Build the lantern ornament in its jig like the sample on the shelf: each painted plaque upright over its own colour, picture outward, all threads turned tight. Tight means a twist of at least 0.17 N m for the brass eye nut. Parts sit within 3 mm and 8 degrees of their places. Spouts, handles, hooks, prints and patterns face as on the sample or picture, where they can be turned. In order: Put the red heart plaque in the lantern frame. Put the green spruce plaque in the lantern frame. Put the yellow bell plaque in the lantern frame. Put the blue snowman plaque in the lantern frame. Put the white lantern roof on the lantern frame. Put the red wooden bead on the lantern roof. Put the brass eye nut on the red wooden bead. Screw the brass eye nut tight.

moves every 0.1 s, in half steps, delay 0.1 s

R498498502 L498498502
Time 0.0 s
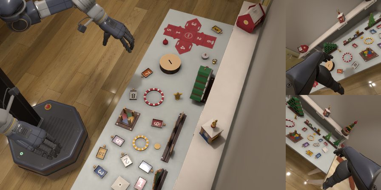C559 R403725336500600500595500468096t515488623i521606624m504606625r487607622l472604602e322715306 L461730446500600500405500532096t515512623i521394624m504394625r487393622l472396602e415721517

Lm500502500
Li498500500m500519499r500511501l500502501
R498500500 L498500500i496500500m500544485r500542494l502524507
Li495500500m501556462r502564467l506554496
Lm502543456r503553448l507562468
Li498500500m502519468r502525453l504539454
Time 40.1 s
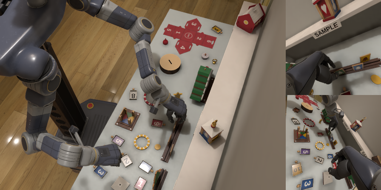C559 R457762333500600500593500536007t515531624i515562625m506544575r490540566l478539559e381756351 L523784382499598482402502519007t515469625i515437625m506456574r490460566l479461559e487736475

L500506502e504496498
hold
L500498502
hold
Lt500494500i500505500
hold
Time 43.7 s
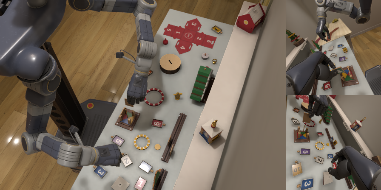C559 R457762333500600500593500536007t515531624i515562625m506544575r490540566l478539559e381757351 L474761398480598496522509597000t515460624i516445625m507456571r490459563l479461557e491727501

L496540504e490514503
L498534504
L500522502
L498512502
hold
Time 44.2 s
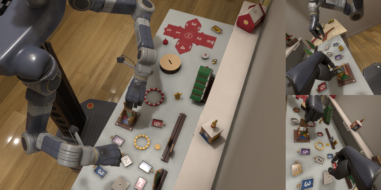C559 R457762333500600500593500536007t515531624i515562625m506544575r490540566l478539559e381756351 L472771398480598497526509596000t515460624i516445625m507456571r490459563l479461557e488731501

hold
hold
L500500500502502500500
L500502500
L500506502502502498500
L498510502502502498500
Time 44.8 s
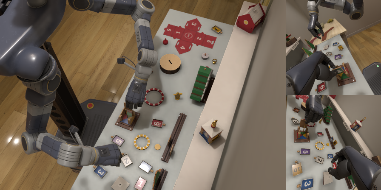C559 R457762333500600500593500536007t515531624i515562625m506544575r490540566l478539559e381756351 L472772398480598498527508596000t515460624i516445625m507456571r490459563l479461557e489731500

L498510502
L498506502
hold
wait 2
L498498502
L498494502
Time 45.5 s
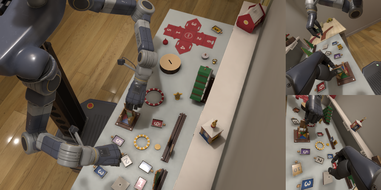C559 R457762333500600500593500536007t515531624i515562625m506544575r490540566l478539559e381756351 L472773398481598499528507596000t515459624i516445625m506456571r490459563l479461557e488732500

L498492502
L498492502
L500492502
hold
L498498502
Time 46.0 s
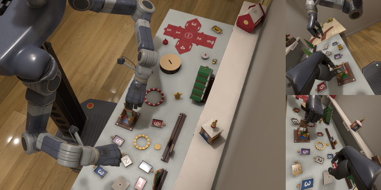C559 R457762333500600500593500536007t515531624i515562625m506544575r490540566l478539559e381756351 L473772398481598499528507596000t515460624i516445625m507456571r490459563l479461557e489731500

hold
hold
L498502502
L498504504
L498506504
L498508502
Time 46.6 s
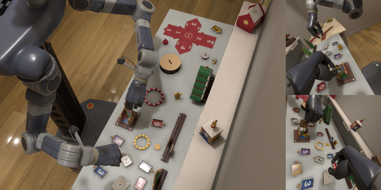C559 R457762333500600500593500536007t515531624i515562625m506544575r490540566l478539559e381756351 L472772398481598499528507596000t515460624i516445625m507456571r490459563l479461557e489731500

L498508502
L498506502
hold
hold
Lt501497500m500500499r500500499l500500499
hold
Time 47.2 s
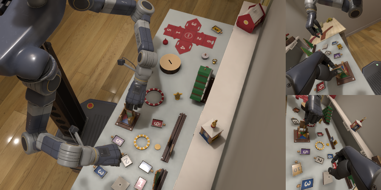C559 R457762333500600500593500536007t515531624i515562625m506544575r490540566l478539559e381756351 L472774398481598499528507596000t515460624i516445625m507456571r490459563l479461557e488732500

L498500502
L498504502
L498510502
L498516502
L500522502498500500500
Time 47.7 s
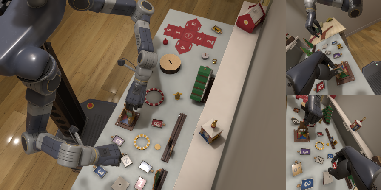C559 R457762333500600500593500536007t515531624i515562625m506544575r490540566l478539559e381756351 L472775398481598499528507596000t515460625i516445625m507456570r490459562l479461556e488733500

L500528502e494510502
L500528502498500502500e494508502
L498524502
L498520502
L498514502
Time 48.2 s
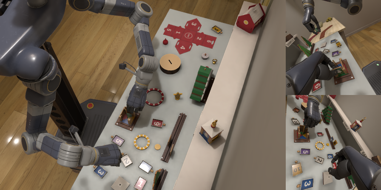C559 R457762333500600500593500536007t515531624i515562625m506544575r490540566l478539559e381756351 L472782398479598498528508596000t515460625i516445625m507456570r490459562l479461556e486736501

L498508502
hold
Li500502500
Lt500499500i500501500
Lt500501500i500499500
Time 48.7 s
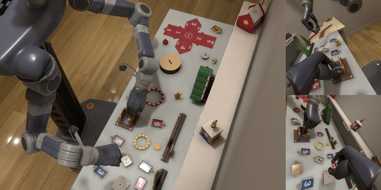C559 R457762333500600500593500536007t515531624i515562625m506544575r490540566l478539559e381756351 L472785398479598498528508596000t515459625i516444625m507456570r490459562l479461556e485737501

Lt500503500i500498499
Lt500504500i500497500
Lt500505500i499495500
Lt500507500m500500502r500500502l500500502
Lt500505500i499498500
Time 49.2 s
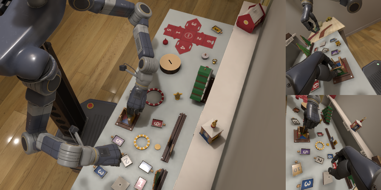C559 R457762333500600500593500536007t515531624i515562625m506544575r490540566l478539559e381756351 L472785398480598498528508596000t515463625i516441625m507456570r490459562l479461556e485737501

Li500499500m500500502
Lm500500502r500500502l500500502
hold
hold
R510500505502504500500e518510505 L498492502
R525504511502512500500e533518512 L498482502
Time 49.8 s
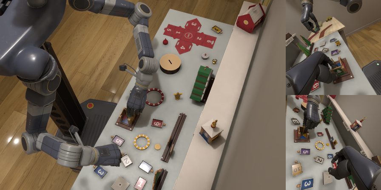C559 R457762333500600500594500535007t515531624i515562625m506544575r490540566l478539559e381756351 L472784398480598498528508596005t515468625i516439625m507456574r490459566l478461560e485737500

R549508519504522500500e535516510 L500466502
R570512524506532500500 L500454506500498498500t500501499i500498500
R584516529508540500500 L505450520500490496500
R592518532510544499500 L512450537502480496500
R596516534508546498500 L522456561502470494500t500501500m500500501
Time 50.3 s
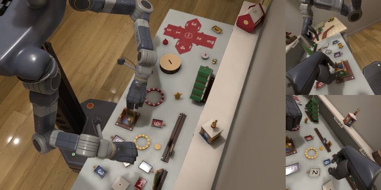C559 R475766339500600506600499508007t515531624i515562625m506544575r490540566l478539559e391760353 L474774401482598497523507597007t515469624i516437625m507456574r490459566l478461560e487733503

R596516534508546498500 L529466578502462492500e471486588
R596516534508546496500 L531476588504456492500e460486595
R596518532508546496500 L534482592506452492500e447492591
R590522527506540494500 L536486594506452492500e437496586
R579526517504534494500 L536488594506452492500e431494578
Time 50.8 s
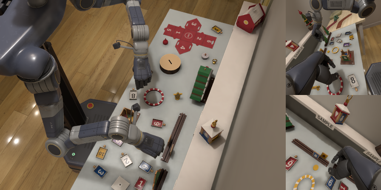C559 R502771349506599514594499466007t515531624i515562625m506544575r490540566l478539559e405760350 L482766423491599494483504598008t515470624i516437625m507456575r490459566l478461560e477730526

R562530506504522496500 L534488594508452494500
R548532497502512496500 L534488592508454494500
R530526492500506498500 L533490584508456494500
R516516493 L528490572508462496500
L519492551506474498500
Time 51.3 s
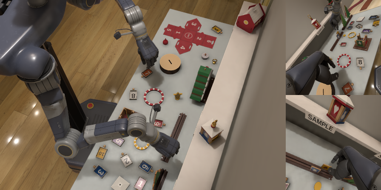C559 R516779350510598514588498453007t515531624i515562625m506544575r490540566l478539559e414759348 L492763448499600498443501582008t515470624i516437625m507456575r490459566l478461560e456729543

R500502498 L512496531504484498500
L505498516
L500500506502498500500
hold
hold
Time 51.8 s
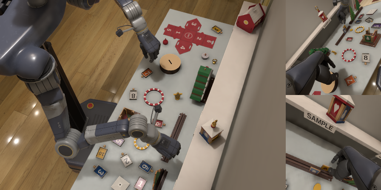C559 R516780349510598514588498453007t515531624i515562625m506544575r490540566l478539559e415758348 L494763455500600500434500575008t515470624i516437625m507456575r490459566l478461560e451729546

hold
hold
L498500498
hold
L498500498
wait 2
